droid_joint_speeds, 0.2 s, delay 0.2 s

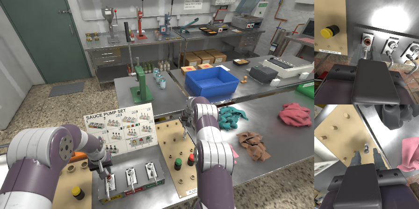R joints 21 62 13 51 0 45 0, 598 -402 965, 14 -5 -99, -36 -93 0, 39. L joints -11 14 49 87 -1 29 13, 416 123 991, 1 1 -100, 2 -100 -1, 29. Torso joints 816. Base. Camera 25 -27 1701, 73 -21 -65, -28 -96 0

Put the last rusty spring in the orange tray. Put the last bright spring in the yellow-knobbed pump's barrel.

[0.00, 0.00, 0.00, 0.00, 0.00, 0.00, 0.00, 0.58, 0.00, 0.00, 0.00, 0.00, 0.00, 0.00, 0.00, 0.69, 0.000, 0.000, 0.000, 0.00]
